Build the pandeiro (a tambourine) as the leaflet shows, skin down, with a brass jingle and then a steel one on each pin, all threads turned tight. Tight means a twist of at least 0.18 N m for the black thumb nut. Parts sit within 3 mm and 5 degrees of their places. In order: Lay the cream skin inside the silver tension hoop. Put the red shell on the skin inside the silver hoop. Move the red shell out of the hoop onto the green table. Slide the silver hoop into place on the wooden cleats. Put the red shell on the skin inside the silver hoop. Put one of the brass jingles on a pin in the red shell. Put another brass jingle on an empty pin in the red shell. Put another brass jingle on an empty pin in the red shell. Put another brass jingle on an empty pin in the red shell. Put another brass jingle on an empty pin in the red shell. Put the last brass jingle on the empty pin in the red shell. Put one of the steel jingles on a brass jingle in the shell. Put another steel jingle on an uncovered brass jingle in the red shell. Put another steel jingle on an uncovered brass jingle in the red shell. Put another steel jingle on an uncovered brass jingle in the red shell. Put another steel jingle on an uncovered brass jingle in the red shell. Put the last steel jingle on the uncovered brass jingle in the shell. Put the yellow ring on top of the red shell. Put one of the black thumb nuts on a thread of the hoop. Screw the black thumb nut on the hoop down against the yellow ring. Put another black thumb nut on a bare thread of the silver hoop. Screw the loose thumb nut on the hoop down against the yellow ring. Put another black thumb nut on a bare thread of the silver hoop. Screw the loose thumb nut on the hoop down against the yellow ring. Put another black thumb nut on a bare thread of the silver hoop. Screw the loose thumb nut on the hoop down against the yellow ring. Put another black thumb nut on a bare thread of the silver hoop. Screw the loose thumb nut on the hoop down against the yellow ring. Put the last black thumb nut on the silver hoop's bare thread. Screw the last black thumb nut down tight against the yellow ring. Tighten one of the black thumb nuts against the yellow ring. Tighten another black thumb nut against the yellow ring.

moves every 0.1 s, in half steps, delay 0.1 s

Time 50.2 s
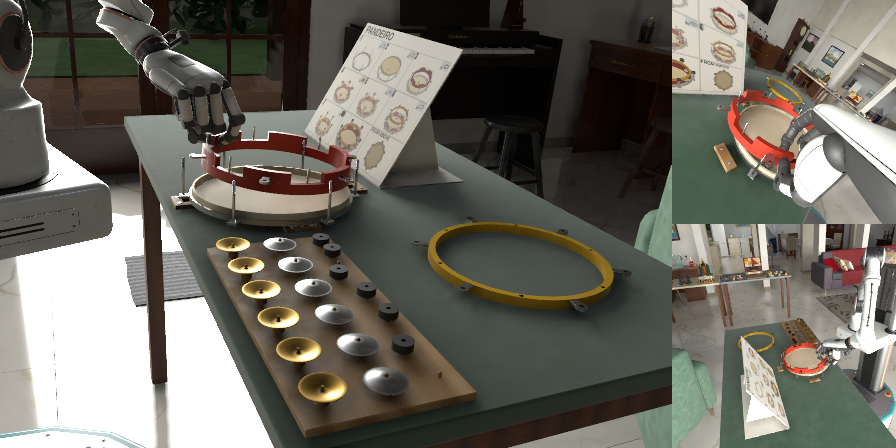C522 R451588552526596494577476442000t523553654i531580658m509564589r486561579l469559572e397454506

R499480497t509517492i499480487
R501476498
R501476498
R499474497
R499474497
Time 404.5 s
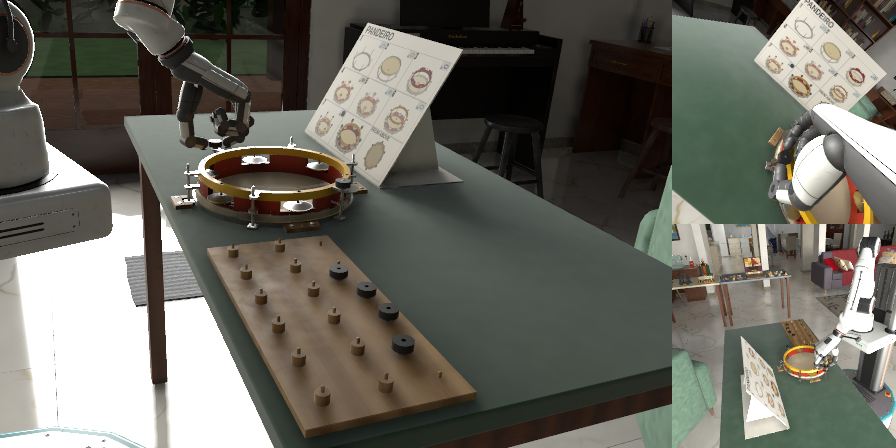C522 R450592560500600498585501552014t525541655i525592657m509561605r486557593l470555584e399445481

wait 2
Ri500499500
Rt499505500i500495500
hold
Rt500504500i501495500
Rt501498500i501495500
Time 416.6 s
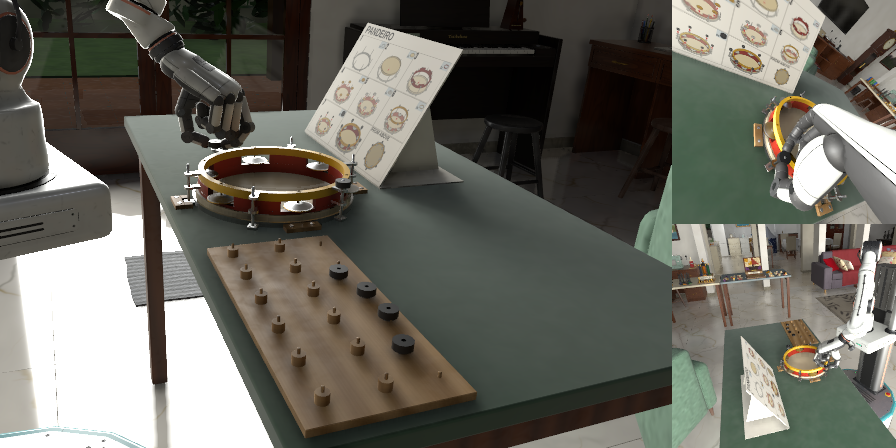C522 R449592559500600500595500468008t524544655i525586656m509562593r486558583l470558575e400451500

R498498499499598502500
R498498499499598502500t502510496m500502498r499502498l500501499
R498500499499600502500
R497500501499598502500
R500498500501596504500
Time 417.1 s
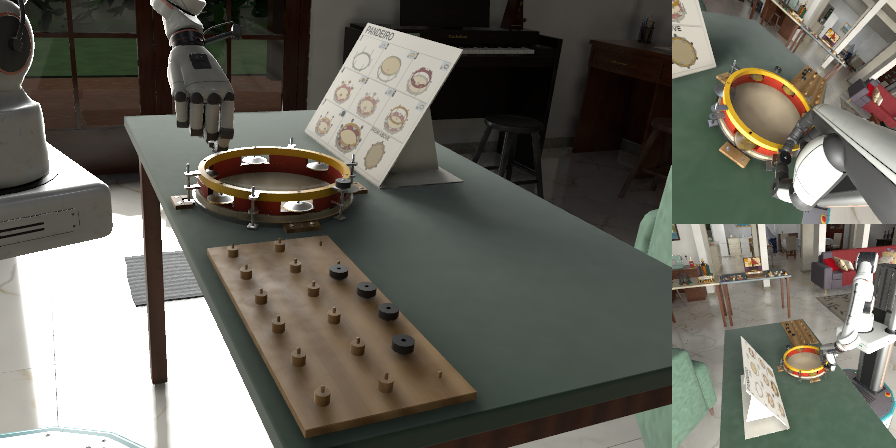C522 R449592560501600500530499405009t524544654i525586656m509564589r485560580l469560573e409462515

R500498500501598503500
R500498500501598503500
R502498501501598503500
R502498501501600503500
R502498501501576503500
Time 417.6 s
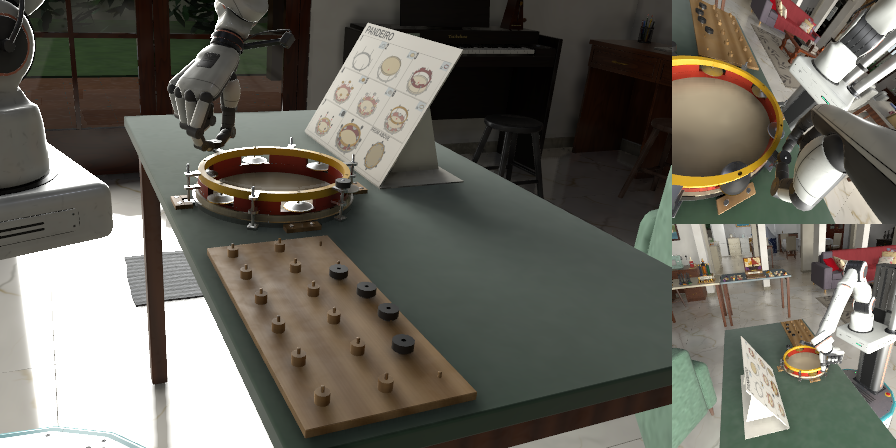C522 R448592560501600499441500419009t523545654i525586656m509564589r485560580l469560573e422468516

R503498499503536503500
R501498498504508501500
hold
hold
R501498498500496500500t501504498i500496498
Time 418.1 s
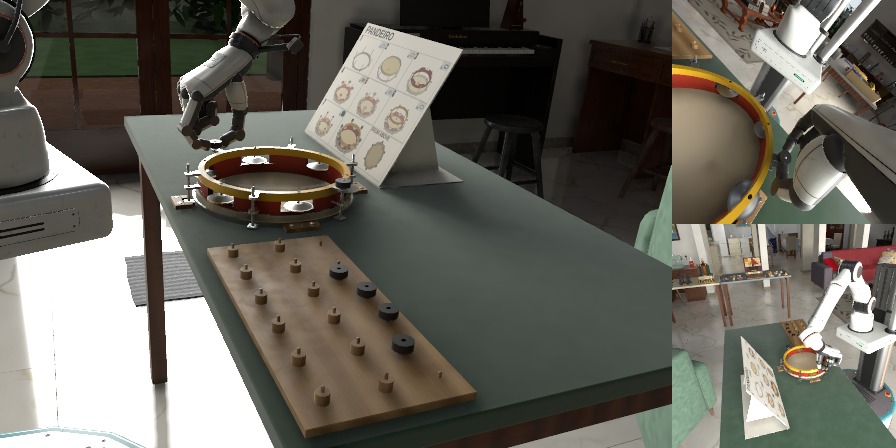C522 R448592561500600500423500436009t523545654i525586656m509564589r485560580l469560573e424468515

R501498498500490500500t500499500i500499500
R499498497500476500500i500501500
R499498496500460500500t500498500i500501500
R499498496500432500500t500498500i500502500
R499498496500408500500t500497500i500502500
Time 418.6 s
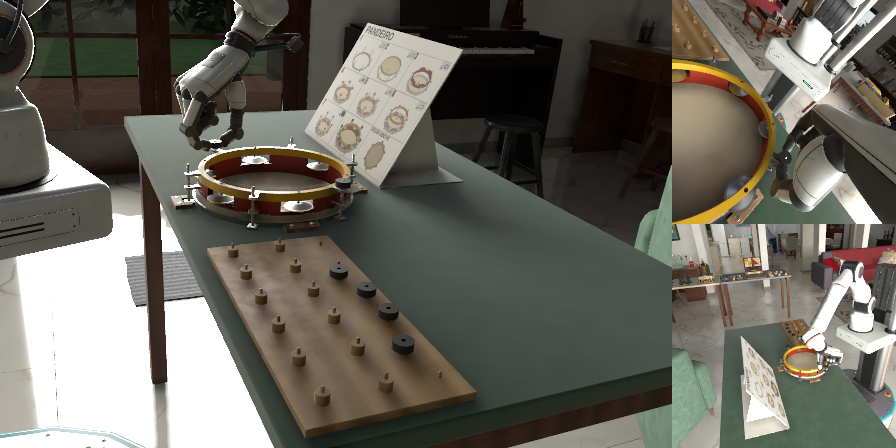C522 R449592560500600500441500419012t523543654i525588657m509564589r485560580l469560573e421468517

R497498495501398498500t500498500i500503500m500500501r500500501l500500501
R497498495499396497500t501500500m500499507r501497504l500500504
R499498496499396497500m500499508r500498509l501497507
R501498496499396497500m500500508r500499506l502495506
R502498494499396497500m500499508r500499504l501497505
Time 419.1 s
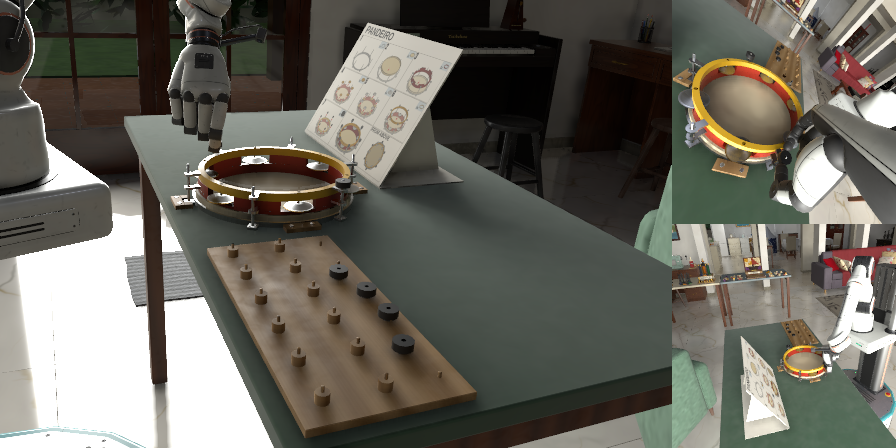C522 R449592560499600500534500406015t524541654i525591656m509563596r486558586l469558578e406460512

R505498497501396498500r500500503l501499503
R503498497501396498500m500499504
R501498498501398498500i499500500r500500503l501500502
R501498498501398498500
R503496499503398499500m500500501r500500502l500500501
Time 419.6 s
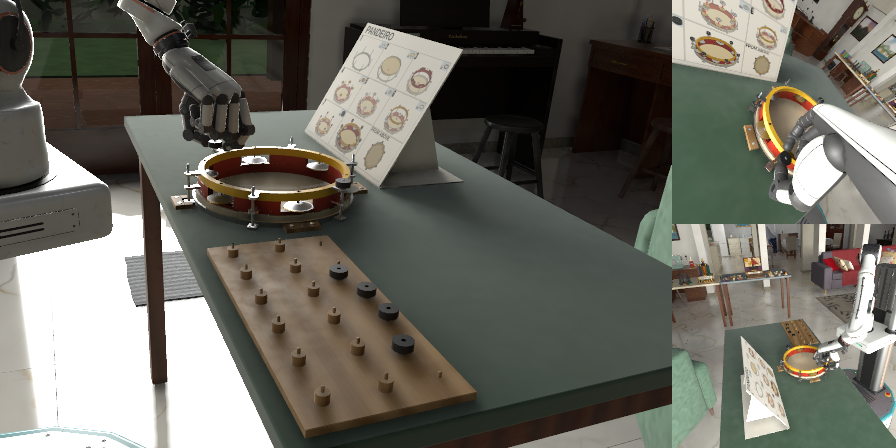C522 R450592560499600499598500479014t524541654i524592657m509562603r486557591l470555583e399449494

R503496497503404499500l500500501
R501498496503410499500r500500501
R499498496502436501500
R497498495
R499498497m500500501r500500501
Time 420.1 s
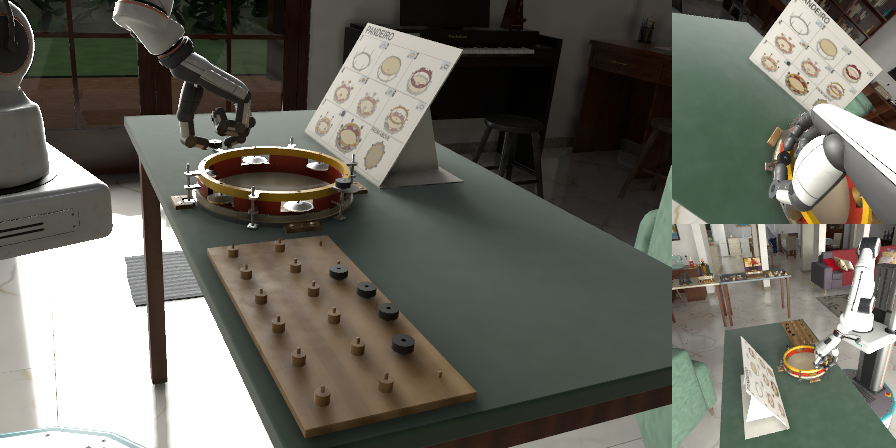C522 R450592560500600498585501552014t524541654i524592657m509562604r486557592l470555584e399445481

Rl500500501
R501498498502500501500t500501500i500499500m500500502r500500501
Rt500505500i501495500
hold
Ri501495500
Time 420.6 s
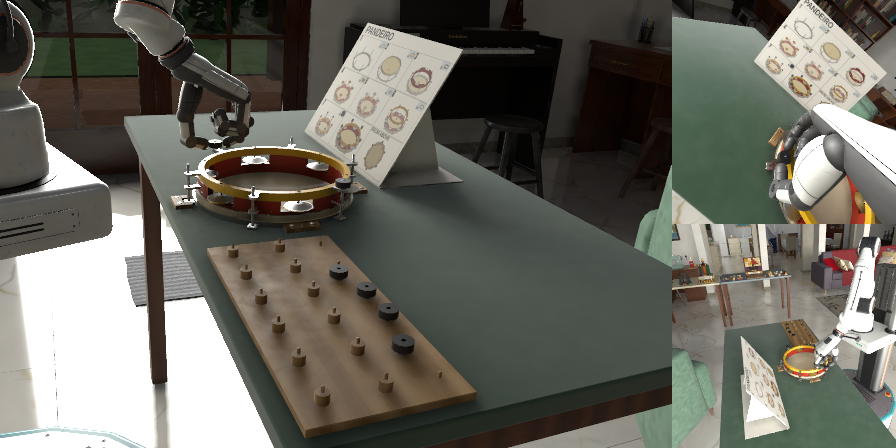C522 R450592560499600499585501552010t524544655i525589657m509562605r486557593l469555585e399445481

Rt500498500i500498500
Rt500503498i500495498m500500499r500500499l501500499
Rt501510495i502489494m500500496r500500496l501501496
Rt502517492i503484491m500499495
Rt502516493m500500495r500500496l501501496
R501496498501528498500t502517494i503484493m500500495r500500496l501501496
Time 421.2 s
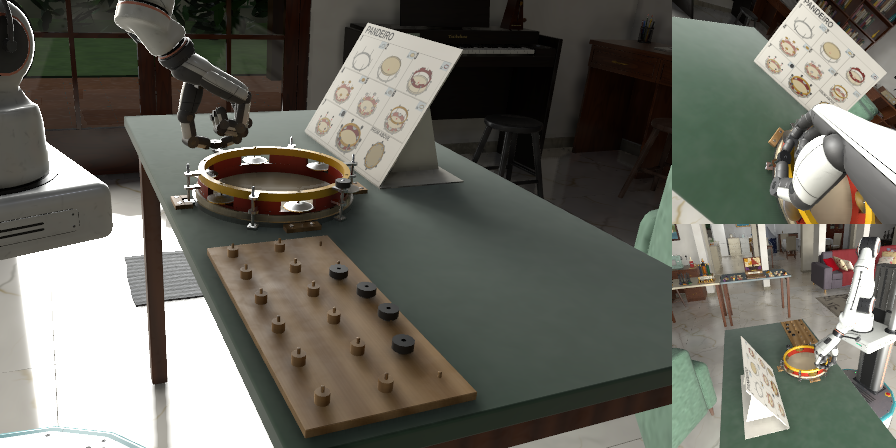C522 R450592559499600499585501552006t525546653i525585655m509561600r486557589l470556581e399445481

R501496498501564498500m500500495r500500496
R499498497500586500500t502517493m500500496r500501496l500501497
R499498497499594502500m500500496r500501496l500501497
R496498499497598501500m500500496r500501496l500501497
R496498499497598501500m500500496r499501496l500501497
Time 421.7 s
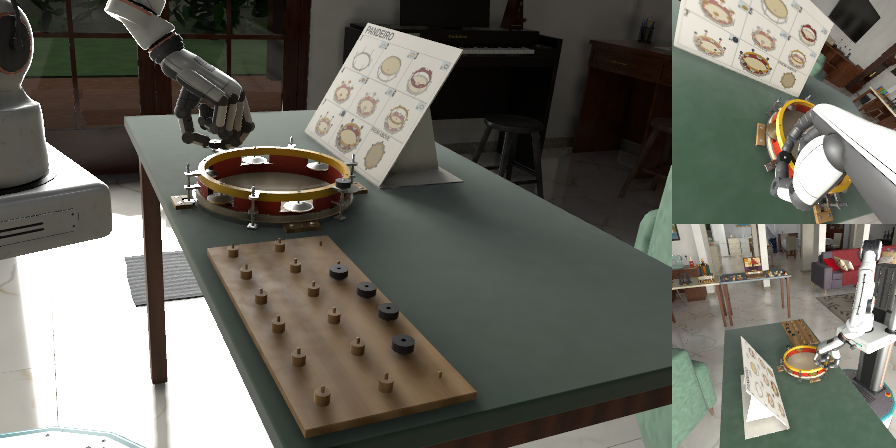C522 R449592559501600500597500477006t524546654i526584656m509562593r486558583l470558575e399449495

R498498499499598502500
R498498499499598502500m500501497r499502498l500501498
R498498499499598504500
R498498499499598504500m500502498r500502499
R500498500499598502500
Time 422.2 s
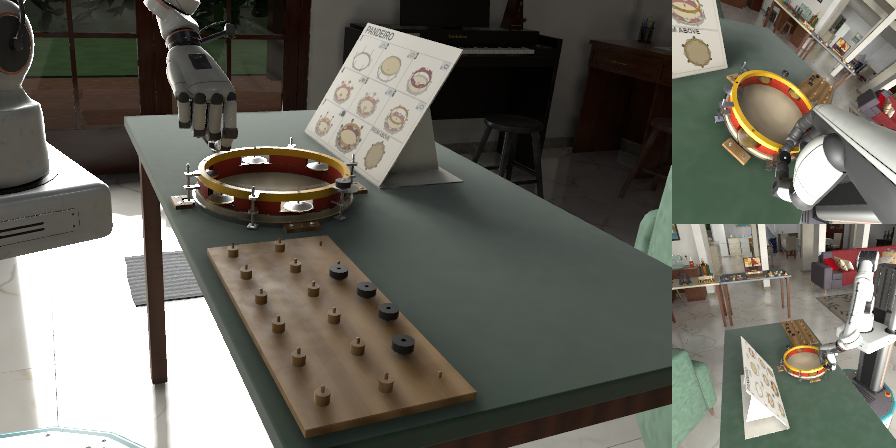C522 R449592559501600500539500408007t524546654i526585656m509563589r486560580l469559572e406460513

R499498502499598502500
R499498502501598503500
R502498501501598503500
R502498501501598503500
R502498501501600503500
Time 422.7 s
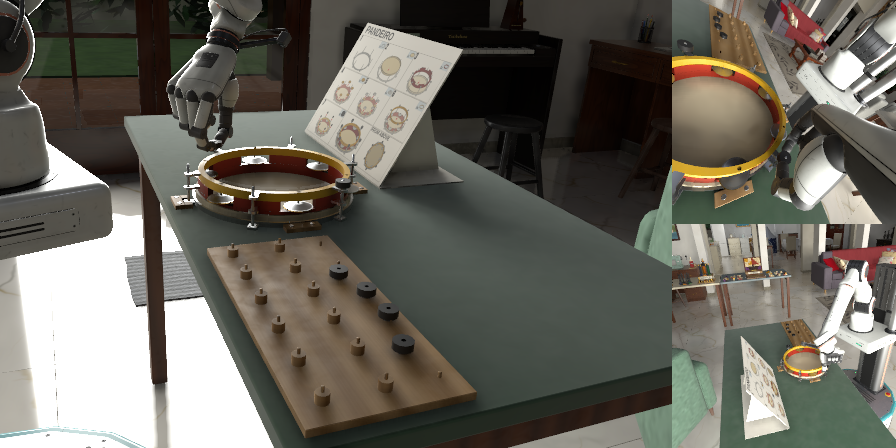C522 R448592560501600499449499414007t523546654i526585656m509564589r486560580l469559572e420468517

R503498499504576501500
R503498499504536501500
hold
R501498498
hold
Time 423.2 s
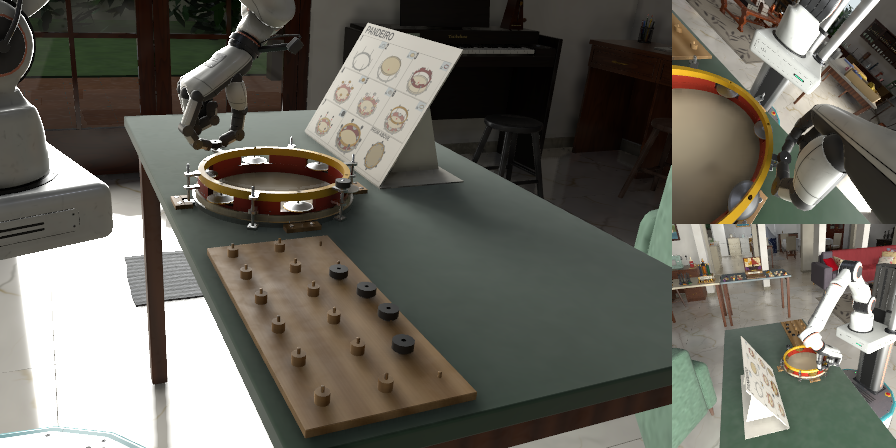C522 R448592560500600499423500437007t523546654i526585656m509564589r486560580l469559572e424468515

R501498498500498500500t502509497i501492496
R501498498500494500500t500499500i500499500
R501498498502492501500i500501500
R499498497500490500500t500498500i500501500
R499498497500480500500t500498500i500501500
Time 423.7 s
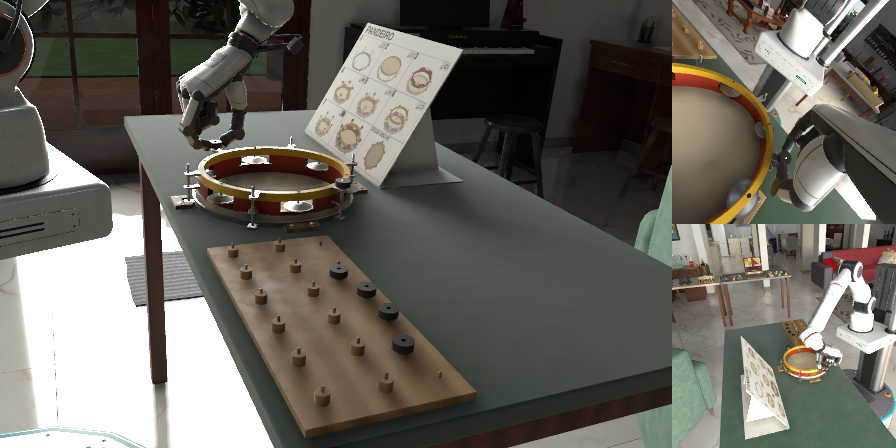C522 R449592560500600500426500432010t523544654i526587657m509564589r486560580l469559572e424468515

R499500497500466500500t500497500i500502500
R499498496500446500500t500496499i500503499
R499498496501420498500t500498500i500503499
R499498496501402498500t500501500
R497498495499396497500t501501500i499502500m500498507r500499502l501498505
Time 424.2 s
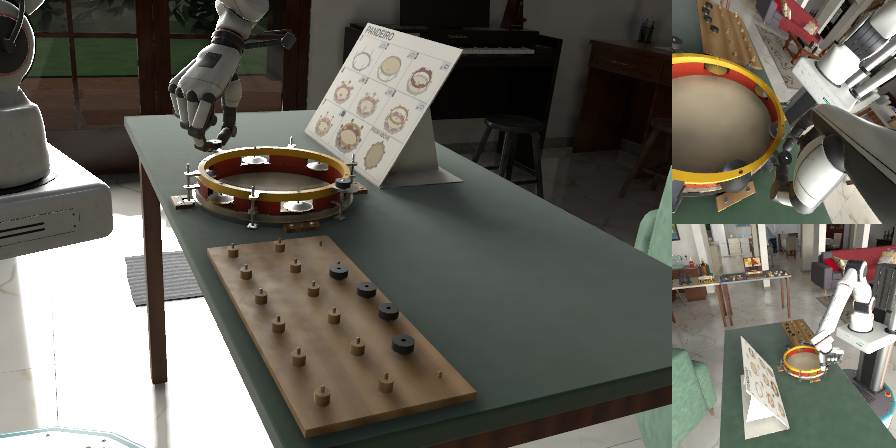C522 R449592560499600501478501402015t523541654i526591656m509564589r486560580l469559572e416466517

R499498496499396497500t501501500m500499508r500497509l500498504
R501496496499398497500m499501510r500499507l501497508
R502496494499398497500t501500501m499500509r500499504l500499505
R502498494499398497500m500499507r500500503l500500504
R501498496501396498500m500499505r500500503l500500502
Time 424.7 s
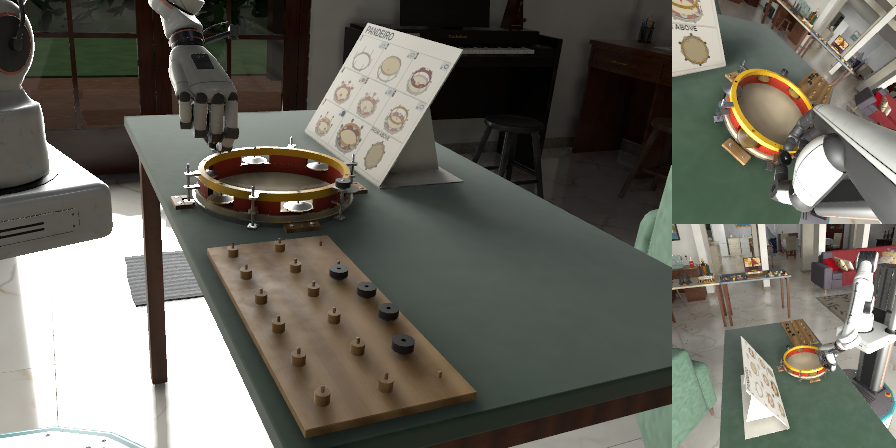C522 R449592559499600499570500428014t524541655i525592656m509562602r486558588l469556581e403456508

R501496498501396498500r500500503l501500502
R501496496501400498500m500500502r500500503l501500502
R503498497503400499500r500500503l501500502
R503498497503402499500r500499502
R501498498503406499500r500499502l500499501
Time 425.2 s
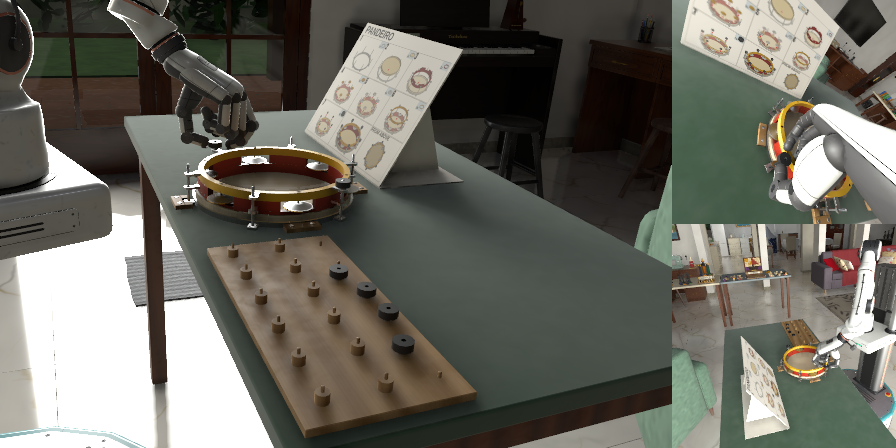C522 R450592560500600498598501518015t525541655i525592656m509562605r486558593l470556584e399446488

R499498497502422501500
R498498493502458501500
Rt499501499l501500500
R499498497
hold
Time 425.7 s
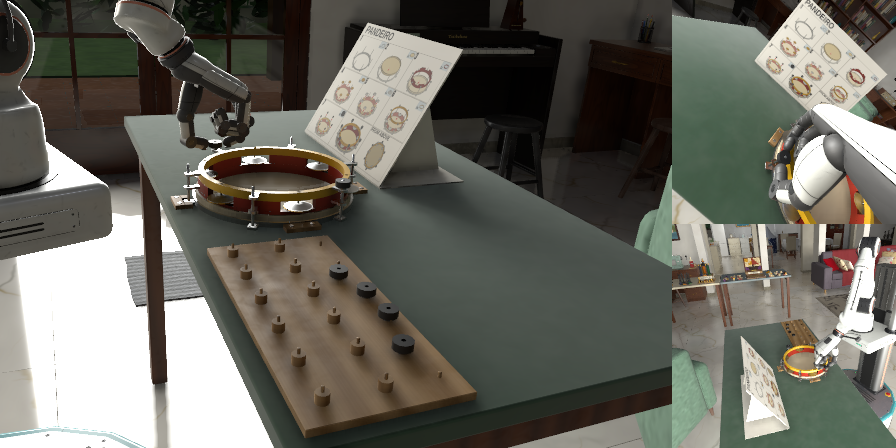C522 R450592559500600499585501553014t524542654i525592656m509562605r486557594l470555584e399445481

Rt500503500i500496500
Rt500504500i500495500
hold
Rt500498500i500495500
Rt500499500i500499500
Rt501506497i501493496m500500498r500500498l500500498
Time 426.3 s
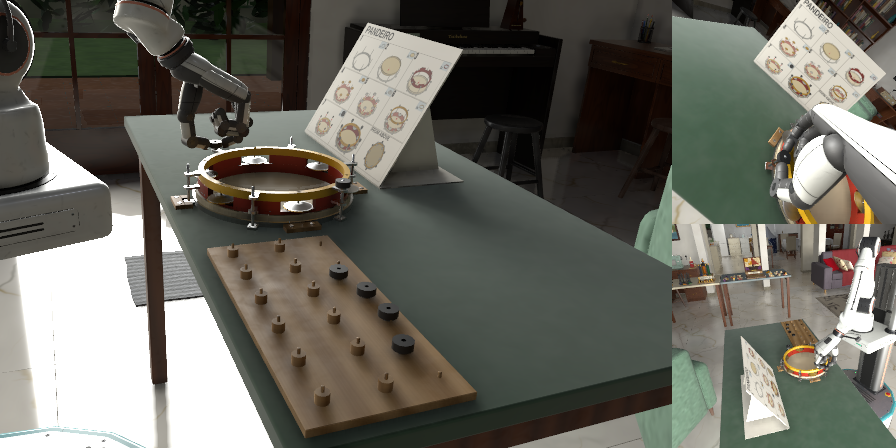C522 R450592559500600499585500552010t524543654i525587657m509562605r486557594l470556584e399445481

Rt501513495i502489494m500499495r500500496l500500496
Rt501509497i501492496r500500496l501501496
R500498500500512500500t501507498i501493498m500500495r500500496l501501496
R500496500502546501500m500500495r500500496l501501496
R499496497500576500500t501508497i501492497r500500496
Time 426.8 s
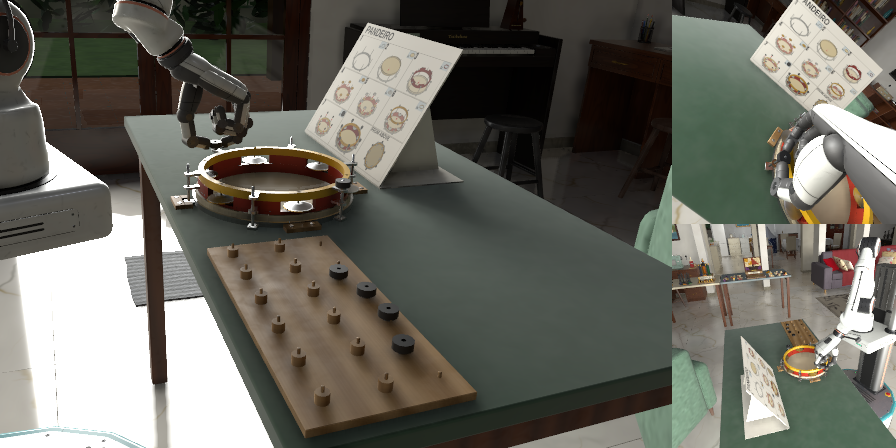C522 R450592559500600500592500538007t524545654i525586656m509561598r486557588l470557579e399445483

R499498497500590500500t502510496i502491496m500500496r500501496l500501497
R496500499498596499500t502512495i502489495m500500496r500501496l500501497
R496500499497600501500t503514494i502488494m500500496r499501496l500501497
R496500499497598501500t503516493i502487493m500501496r499501496l500501497
R496498499499598502500t504517492i503485492
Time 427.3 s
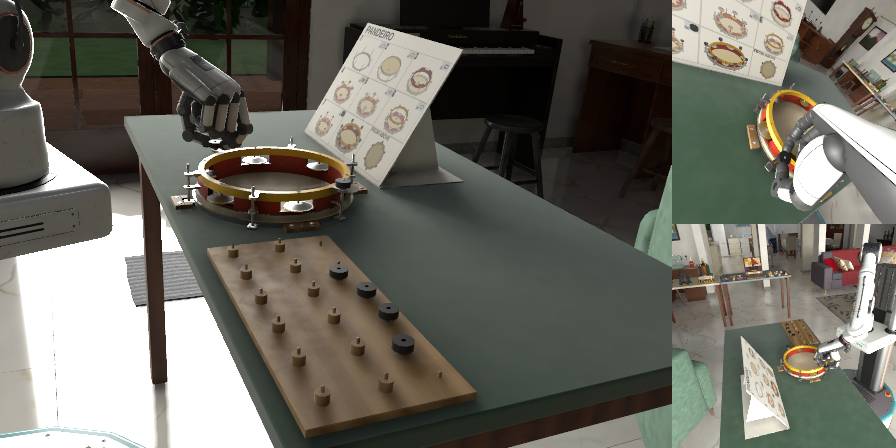C522 R449592559501600500587499452007t523545654i525585656m509561592r486558582l470558574e400452501

R498498499499600502500m500502498r500502498l500501498
R498498499499600504500t504517493m500502498
R497498501499598504500r500502499
R499498502499598502500
R500498500499600502500
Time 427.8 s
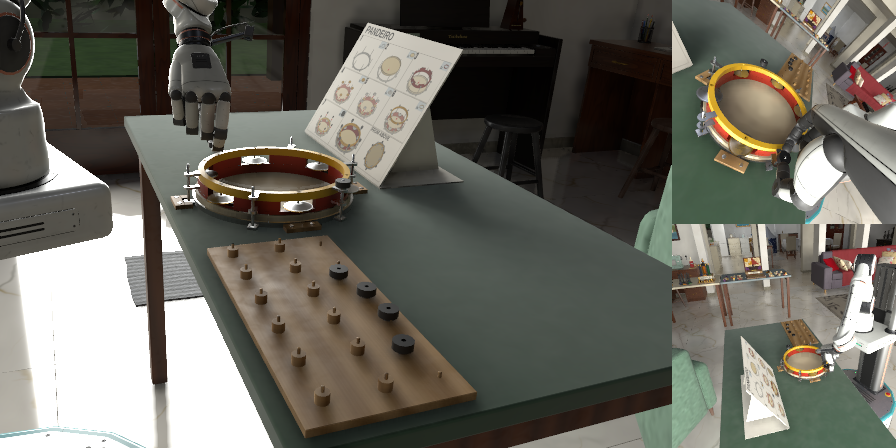C522 R448592560501600500513499401008t521546654i526585656m509564589r486560580l469559572e410463516

R500500500501600503500
R504498501502598501500
R506498500501600503500
R506498500503594503500
R503498499503558503500t509517493i502486494r499501499
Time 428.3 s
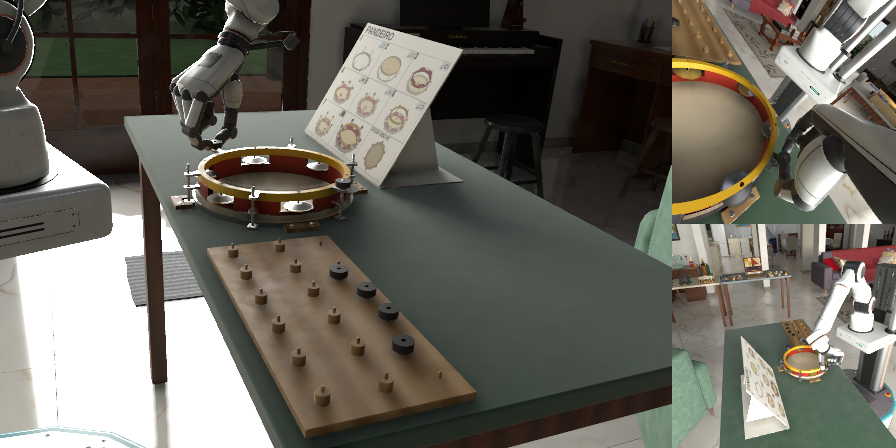C522 R448592560501600499429500430007t519546654i526584655m509564589r486560580l469559572e423468516

hold
R503498499502504501500
hold
R499498497500500500500t511517492
hold
hold
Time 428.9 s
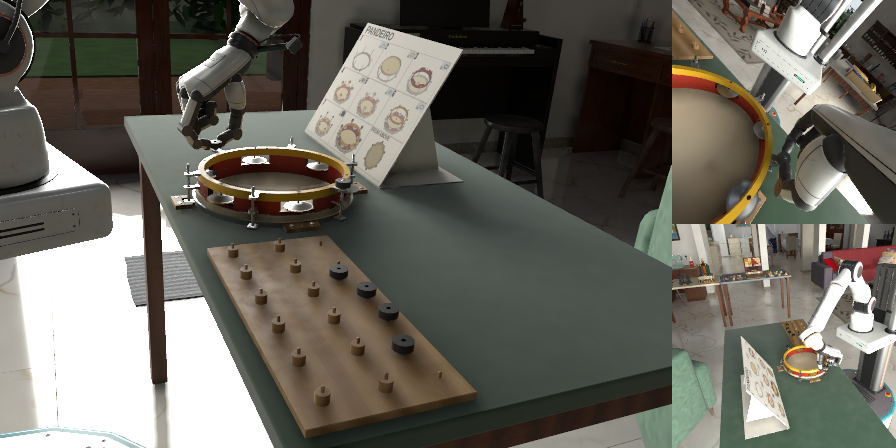C522 R448592560500600499424500435007t519546654i526584656m509564589r485561579l469559572e424468515

hold
hold
R504498495502498501500t506511496i501492497
R506498494502494501500t501502499i500498499
R506498494502492501500t500499500i500501500
R504498495502488501500t500498500
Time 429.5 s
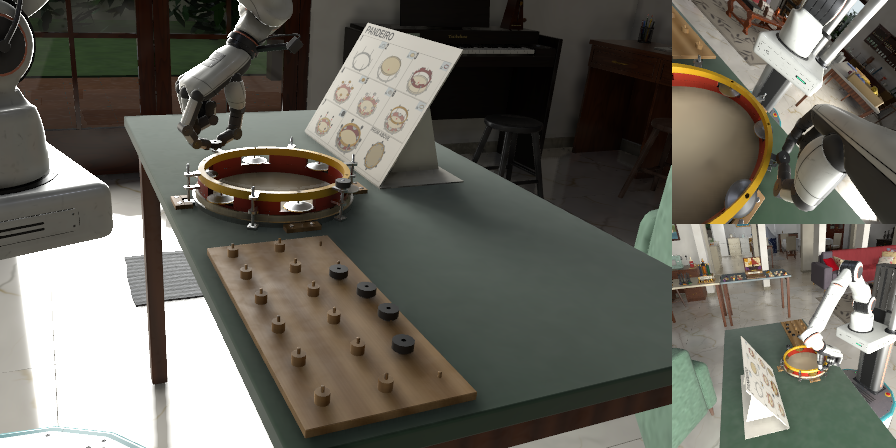C522 R448592560500600499426499433008t519545654i526586656m509564589r485561579l469559572e424468515

R501498496500474500500t501498500i500501500
R501500496500458500500t501498500i500502500
R499500496500434500500t501497500i500503499
R497498495500414500500
R497498495501404498500t502499500i499503500m500498507r500499502l500499502
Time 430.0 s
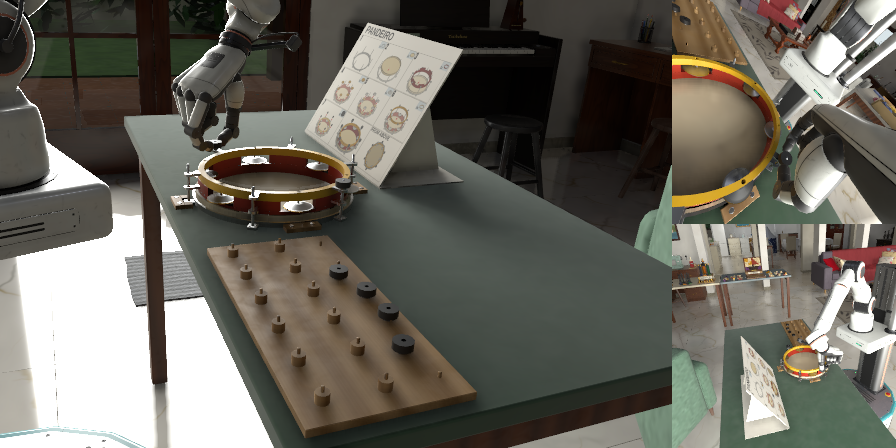C522 R449592560499600500461500408014t520542654i526589656m509564589r485561579l469559572e417467517

R499498496499402497500t503500500m500499508r501495505l500497507
R499498496499402497500m500499508r501497509
R501496496499408497500m500500506
R499496496499446497500t501501500m500499506r500501505l501499505
R499498497501480498500m500499505r499501504l502499504
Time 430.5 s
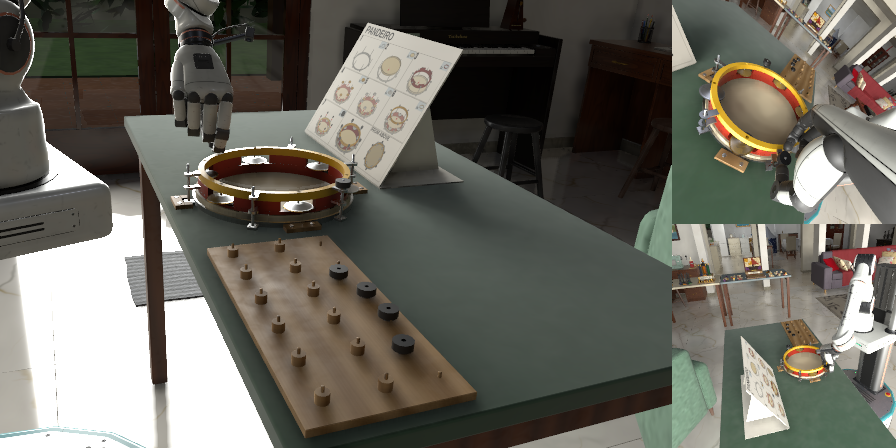C522 R449592559499600499546500411015t523541654i525591656m509562599r486557588l469556579e406459512

Rt501501500r499500503l501500502
Rr500500503l501500502
Rt501502501i500498501m500501503r500499503l500500502
Rt501505501i500496501
Rt501501500i500495500
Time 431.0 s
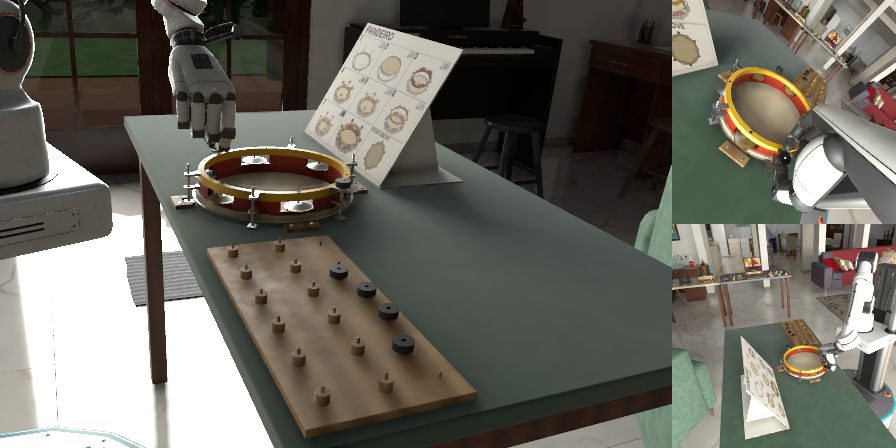C522 R449592559499600499549500413013t524542655i525591657m509562604r486557593l470555584e405459512

Rt501499500i501495500
Ri501495500
Ri500499500
Rt501508497i501495497m500500498r500501498l501500499
Rt501515494i502489493m500499495r500500496l501501496
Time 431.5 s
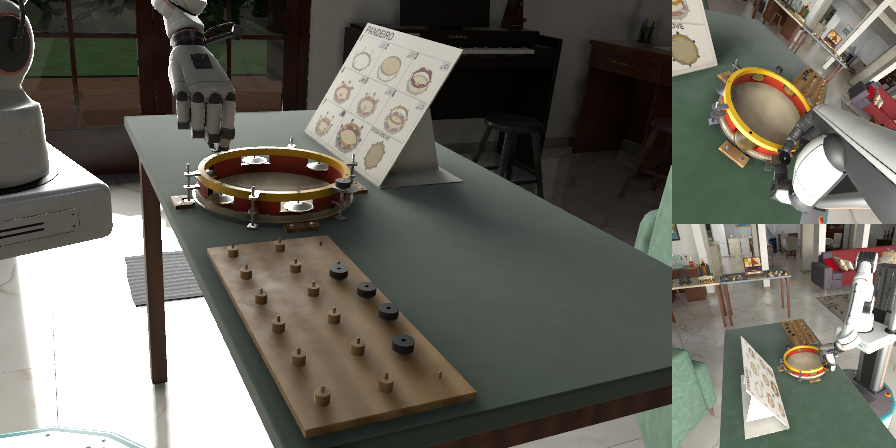C522 R449592559499600499549500413010t525542655i525586657m509562605r486557593l470555584e406459511

R501498498500506500500t502519492i503484491r500500496
R501496498500530500500t501517493m500500495r500500496l501501496
R501496498500558500500t502517493i503484492m500500495r500500496l501501497
R500496500500570500500r500501496l501501497
R500496500500572500500t505517493i503485493m500500496r500501496l500501497
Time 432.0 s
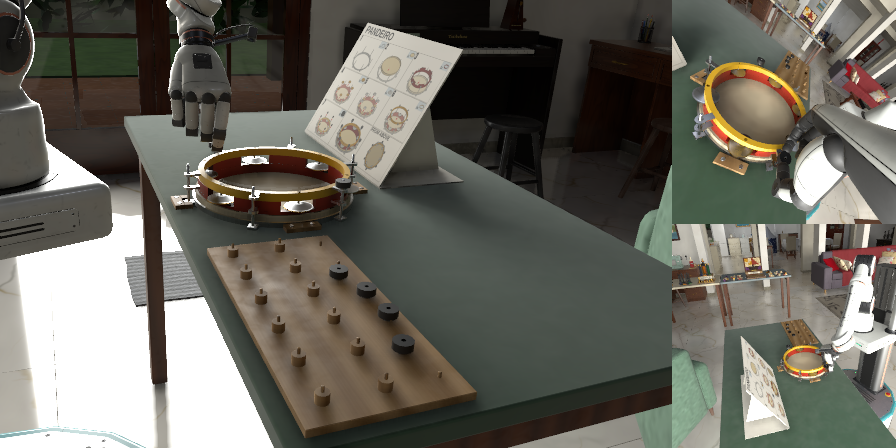C522 R449592559500600499515499401006t521545654i526584655m509562597r486557587l470557578e410463516

R498496499501574503500m500500496r500501496l500501497
R498498499501572503500
R500498500502572501500m500500496r500501496l500501497
R500498500502570501500t510517492m500501496l500501497
R499498497500484500500
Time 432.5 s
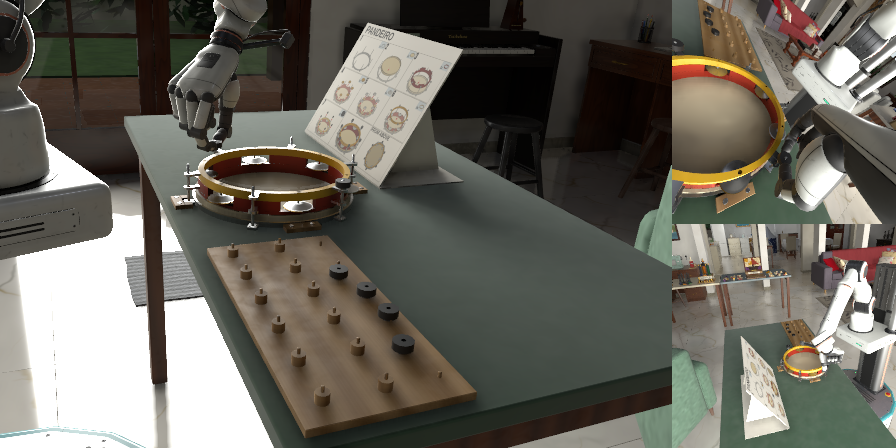C522 R449592560501600499450500414006t518546654i527584656m509562591r486558581l469559573e420468517

Rm500502498r499502498
hold
hold
hold
hold
R503498499502532501500
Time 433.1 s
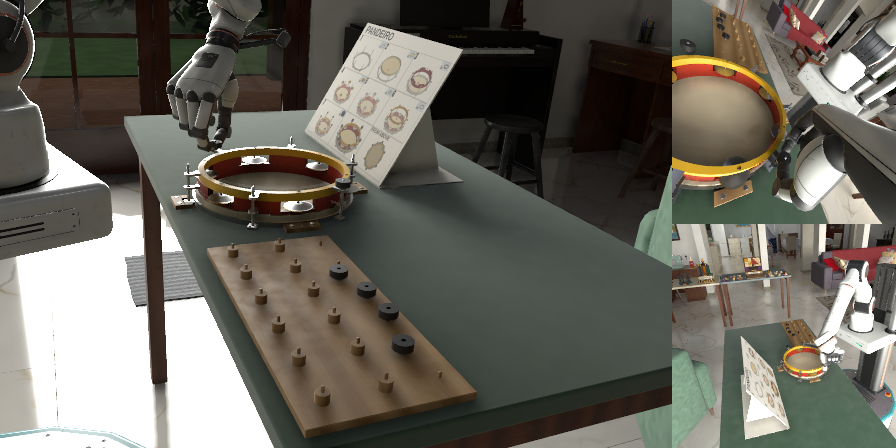C522 R448592560500600499468499405007t522546654i527584656m509564589r486560580l469559572e417467518

R503498499502564501500
R503498499501574503500t508517492r500501499
R502498501501570503500t511518492
R502496501502544501500
R501496498502516501500
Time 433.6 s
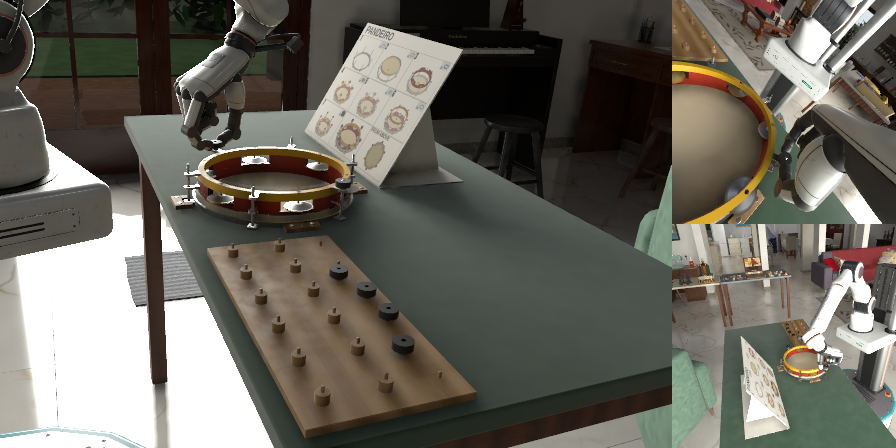C522 R449592560500600499424499435007t520546654i527584656m509564589r486561579l469559572e424468515

hold
Rt510518492
Rt508513495i501489495
R501498498502500501500t503505498i500496498
R501498498502496501500t500499500i500501500
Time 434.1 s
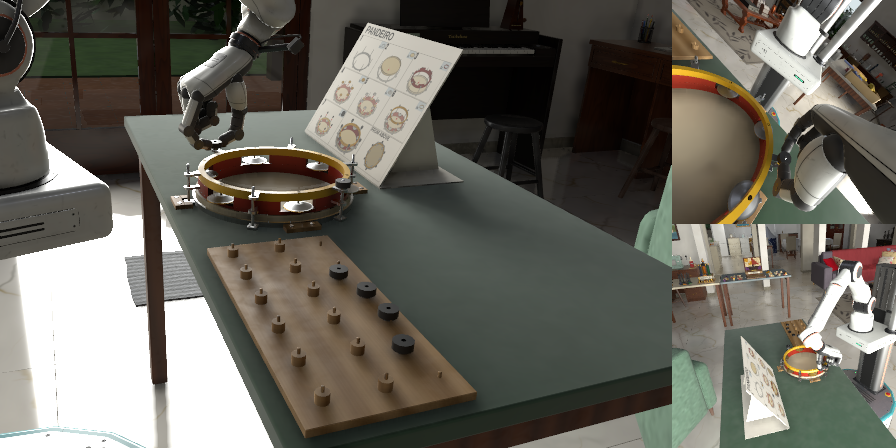C522 R448592560500600499423499436008t520545654i527585656m509564589r486561579l469559572e425468515

R501498498502492501500
R501498498500486500500t500498500i500501500
R499498497500474500500t501498500i500501500
R499498497500460500500t500495500i500503499
R497498495501434498500t500497500
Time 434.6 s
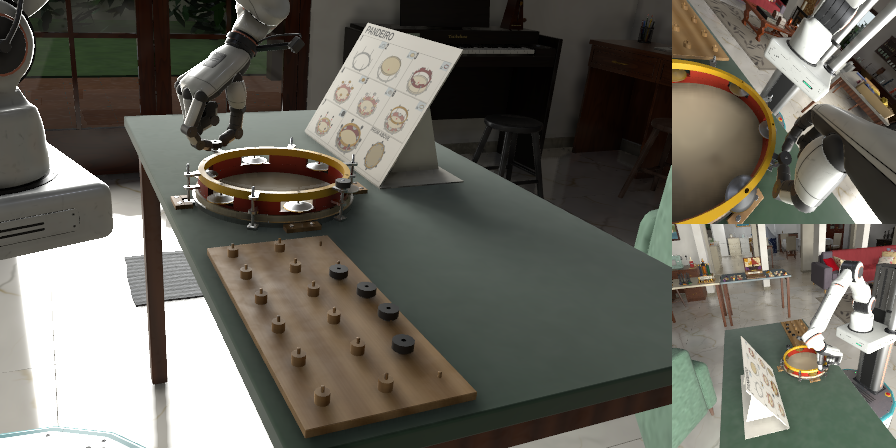C522 R449592560499600500439500421013t520542654i527588656m509564589r486561579l469559572e422468516

R497500495501412498500t500499500
R497498495499402497500t502501500i499502501m500498506r500500504l501498504
R501498496499400497500t503501500i498502501m500499508r500498505l500498504
R501498496499400497500m500499508r500497510l501497508
R499498496499408497500t502501500m499500509r500499506l501498506
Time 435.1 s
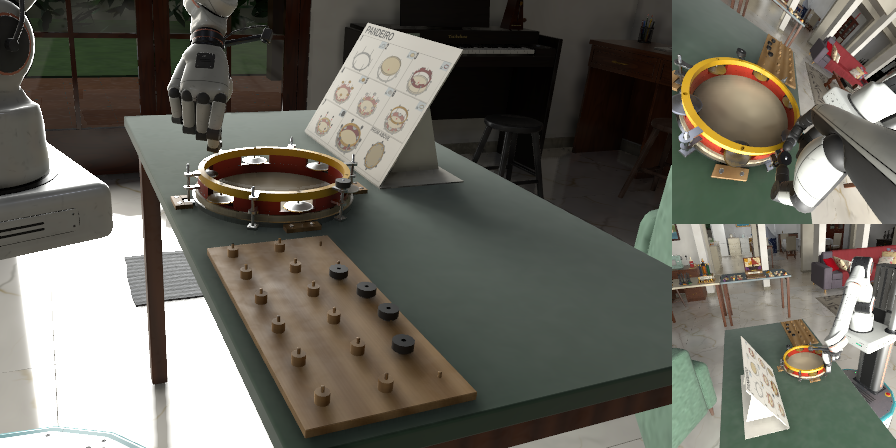C522 R449592560499600500525500403014t523541654i525591656m509563597r486558585l469557577e409462514

R497498495499442497500m499499508r500500505l500500505
Rr500500503l500500502
R501498498m500500503r500500503l500500503
R501498498500500500500r500500503
Rr500499502l501500502
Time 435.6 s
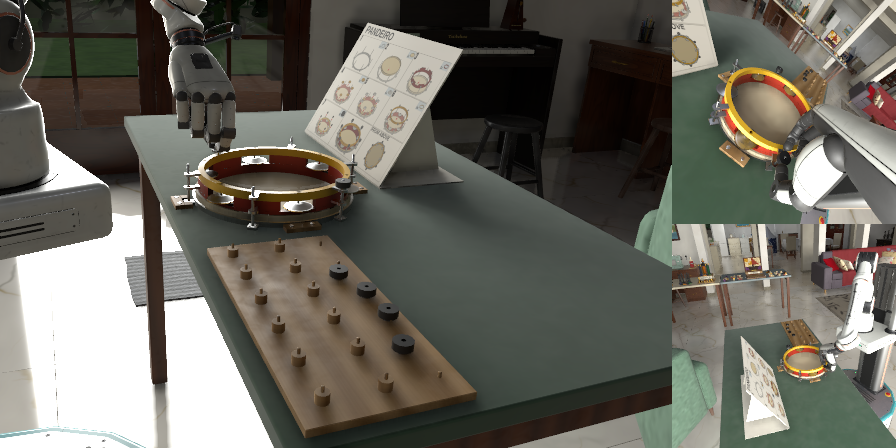C522 R449592559500600499549500413014t524542654i525592656m509562605r486558593l469556584e405459512

hold
Rt501502500i500497500r500499501
Rt501505500i500495500
hold
Rt500499500i500495500
Rt500499500i500499500
Rt501506498i501494497m500500498r500500498l500500499
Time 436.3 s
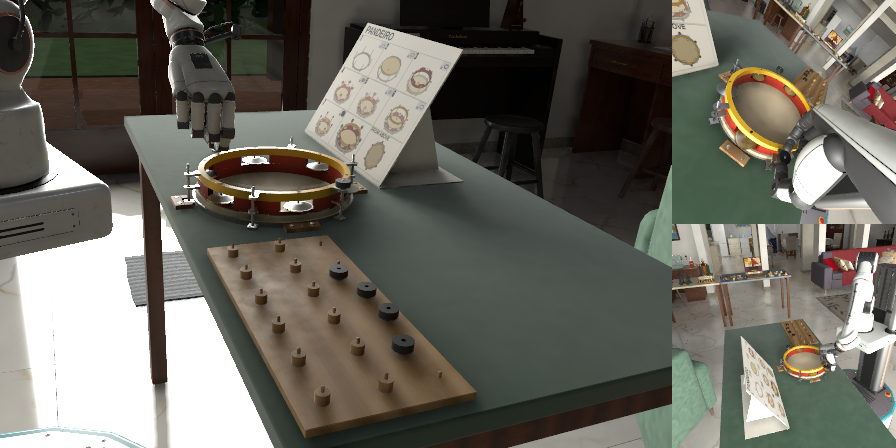C522 R449592559500600499549500413010t524543655i525587657m509562605r486557593l470556584e405459512

Rt502514495i502488494m500500495r500500496l500500496
Rt502518492i503484491r500500496l501501496
R501498498500506500500m500500495r500500496l501501496
R501498498500530500500t502518493i503484493m500500496r500500496l501501496
R501496498500556500500m500500496r500500496
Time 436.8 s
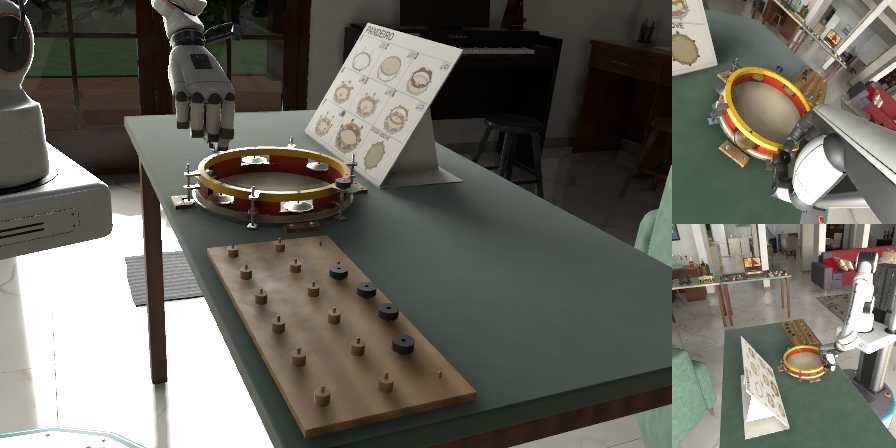C522 R448592559500600499544499410007t525545654i525585655m509562599r486557588l470557580e407460513

R500496500500570500500m500500496r500501496l500501497
R500498500502572501500m500500496r499501496l500501497
R498498499502572501500m500500496r499501496l500501497
R498498499501572503500m500501496r499501497l500501497
R500498500501574503500
